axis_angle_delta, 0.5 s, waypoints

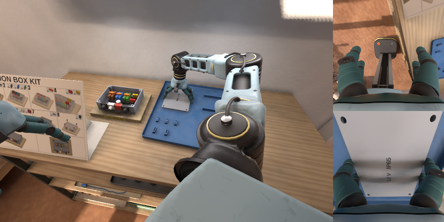R 362 -645 12, 0 0 -100, 96 29 0, 112, tips 18 -77 125, 19 78 124, -19 78 124, -19 -77 125. L 409 -53 266, 0 0 -100, 0 -100 0, 112, tips 19 66 131, 19 -66 131, -19 -66 131, -19 66 131. Base. Head -59 45. Camera 95 -73 542, 36 -60 -71, -86 -51 0

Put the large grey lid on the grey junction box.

right position: 1.5 1.3 6.1; rotation: 0.00 0.00 1.00 6.1; thumb: 0.0 0.6 0.3; index: 0.0 -0.8 0.4; middle: 0.0 -0.9 0.4; ring: 0.0 0.8 0.5
left position: 0.0 0.0 0.0; rotation: -0.95 -0.30 0.06 0.1
base: 0.0 0.0 0.0
